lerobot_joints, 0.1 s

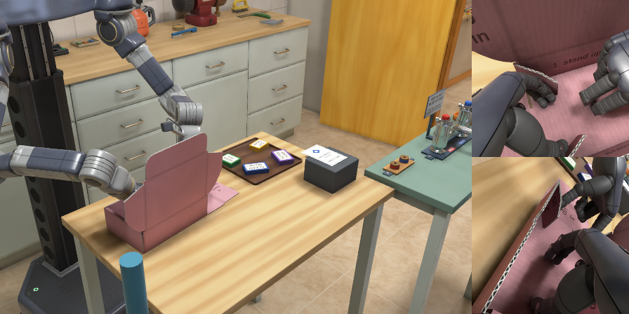R joints 36 53 -66 67 80 -75 -69, 534 -124 18, 6 1 -100, 7 100 1, 57, tips 15 10 125, 24 82 126, 6 82 125, -10 40 66, -21 39 59. L joints 18 41 -54 77 40 -68 44, 539 -16 28, -25 -48 -84, -97 7 25, 55, tips 14 -12 125, 23 -83 126, 6 -81 124, -10 -40 66, -21 -39 59. Torso joints 559. Base. Camera 1304 -756 741, -53 70 -48, 79 61 1
{"right_j1.pos": 36.1, "right_j2.pos": 52.7, "right_j3.pos": -66.2, "right_j4.pos": 67.0, "right_j5.pos": 80.2, "right_j6.pos": -75.2, "right_j7.pos": -69.0, "right_grip.pos": 59, "right_thumb_x.pos": 14.9, "right_thumb_y.pos": 10.2, "right_thumb_z.pos": 124.5, "right_index_x.pos": 23.7, "right_index_y.pos": 81.8, "right_index_z.pos": 125.7, "right_middle_x.pos": 6.1, "right_middle_y.pos": 82.5, "right_middle_z.pos": 125.1, "right_ring_x.pos": -10.0, "right_ring_y.pos": 40.0, "right_ring_z.pos": 66.3, "right_little_x.pos": -21.2, "right_little_y.pos": 39.2, "right_little_z.pos": 59.4, "left_j1.pos": 17.8, "left_j2.pos": 40.6, "left_j3.pos": -53.8, "left_j4.pos": 77.0, "left_j5.pos": 40.2, "left_j6.pos": -67.8, "left_j7.pos": 44.1, "left_grip.pos": 57, "left_thumb_x.pos": 13.7, "left_thumb_y.pos": -11.7, "left_thumb_z.pos": 124.5, "left_index_x.pos": 23.3, "left_index_y.pos": -82.8, "left_index_z.pos": 125.5, "left_middle_x.pos": 6.5, "left_middle_y.pos": -80.7, "left_middle_z.pos": 124.0, "left_ring_x.pos": -9.7, "left_ring_y.pos": -40.3, "left_ring_z.pos": 65.8, "left_little_x.pos": -21.4, "left_little_y.pos": -38.8, "left_little_z.pos": 59.5, "t1.pos": 559.2, "forward.pos": 0.0, "left.pos": 0.0, "turn_left.pos": 0.0}

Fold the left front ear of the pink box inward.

{"right_j1.pos": 35.6, "right_j2.pos": 51.4, "right_j3.pos": -66.9, "right_j4.pos": 64.9, "right_j5.pos": 79.5, "right_j6.pos": -73.7, "right_j7.pos": -70.8, "right_grip.pos": 58, "right_thumb_x.pos": 15.9, "right_thumb_y.pos": 14.3, "right_thumb_z.pos": 125.0, "right_index_x.pos": 23.8, "right_index_y.pos": 88.6, "right_index_z.pos": 125.8, "right_middle_x.pos": 6.0, "right_middle_y.pos": 82.1, "right_middle_z.pos": 125.2, "right_ring_x.pos": -10.1, "right_ring_y.pos": 39.9, "right_ring_z.pos": 66.3, "right_little_x.pos": -21.4, "right_little_y.pos": 39.2, "right_little_z.pos": 59.1, "left_j1.pos": 18.3, "left_j2.pos": 38.5, "left_j3.pos": -54.4, "left_j4.pos": 79.2, "left_j5.pos": 38.4, "left_j6.pos": -67.7, "left_j7.pos": 44.9, "left_grip.pos": 59, "left_thumb_x.pos": 16.5, "left_thumb_y.pos": -11.5, "left_thumb_z.pos": 124.9, "left_index_x.pos": 23.6, "left_index_y.pos": -82.7, "left_index_z.pos": 125.6, "left_middle_x.pos": 6.4, "left_middle_y.pos": -83.7, "left_middle_z.pos": 126.1, "left_ring_x.pos": -9.7, "left_ring_y.pos": -40.3, "left_ring_z.pos": 65.6, "left_little_x.pos": -21.1, "left_little_y.pos": -38.9, "left_little_z.pos": 59.3, "t1.pos": 557.4, "forward.pos": 0.0, "left.pos": 0.0, "turn_left.pos": 0.0}
